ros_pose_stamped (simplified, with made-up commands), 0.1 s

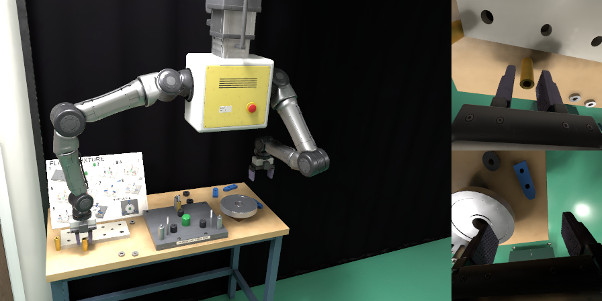R 120 -270 163, 0 0 -100, 0 -100 0, 94. L 17 573 43, 0 0 -100, 0 -100 0, 33. Base. Camera -1325 610 945, 84 -40 -37, -40 -91 7
right_pose: {position: {x: 0.1204, y: -0.2704, z: 0.1628}, orientation: {x: 1.000, y: 0.000, z: 0.000, w: 0.000}}
right_gripper: {position: 0.0940}
left_pose: {position: {x: 0.0166, y: 0.5730, z: 0.0434}, orientation: {x: 1.000, y: 0.000, z: 0.000, w: 0.000}}
left_gripper: {position: 0.0333}
base: {forward: 0.0000, left: 0.0000, turn_left: 0.000}

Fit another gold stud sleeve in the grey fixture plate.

right_pose: {position: {x: 0.1201, y: -0.2705, z: 0.1629}, orientation: {x: 1.000, y: 0.000, z: 0.000, w: 0.000}}
left_pose: {position: {x: 0.0166, y: 0.5726, z: 0.0371}, orientation: {x: 1.000, y: 0.001, z: 0.000, w: 0.000}}
base: {forward: -0.0001, left: 0.0001, turn_left: 0.000}
